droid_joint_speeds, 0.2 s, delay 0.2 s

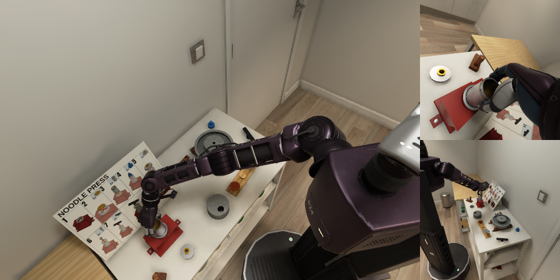R joints 49 20 -35 36 76 -64 -74, 593 -172 149, 0 0 -100, 44 90 0, 45, tips 13 11 104, 20 69 105, 5 68 105, -8 34 55, -18 33 50. Torso joints 848. Base. Camera 371 169 1097, -4 -59 -80, -99 15 -7

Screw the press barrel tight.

[0.01, -0.01, 0.00, -0.02, 0.00, 0.00, -0.01, 0.66, 0.005, 0.076, -0.014, -0.006, -0.040, -0.005, -0.001, -0.024, -0.011, 0.000, 0.000, -0.010, 0.000, 0.003, -0.007, 0.000, 0.000, 0.000, 0.00]
